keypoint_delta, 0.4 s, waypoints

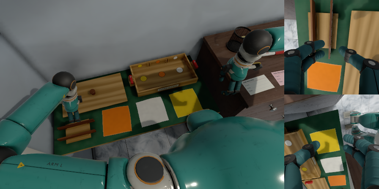R 324 595 369, 0 100 0, 10 0 -100, 45, tips 0 -32 145, 12 31 146, -12 31 146. L -321 695 289, -19 98 -10, -26 5 96, 27, tips 0 23 145, 12 -21 146, -12 -21 146. Base. Camera 814, -2 87 48, 100 3 0

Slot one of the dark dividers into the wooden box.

R500500500500500505500500496t500500500i500500500m500500500 L449510469497500504499500496t500500500i500500500m500500500 B500500500
